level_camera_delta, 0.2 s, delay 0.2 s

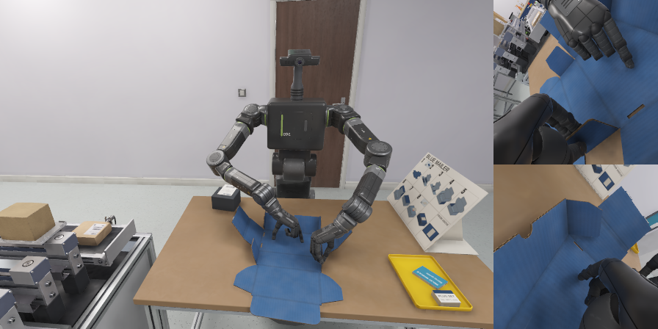R 154 714 930, -2 99 -15, 98 -1 -19, 72, tips 16 -14 122, 15 103 124, 6 44 74, -10 40 66, -22 39 60. L 249 681 777, -4 98 -21, 98 0 -19, 0, tips 15 -39 124, 24 -51 126, 4 -51 125, -12 -47 122, -28 -49 109. Base. Camera 727, -1 37 93, 100 3 0

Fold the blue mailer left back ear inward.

R496514503501500501485t503506501i501488503m500500500r500499500l501500499 L504493518488500502500t503473488i496515493m501509495r500499500l500499500 B500500500
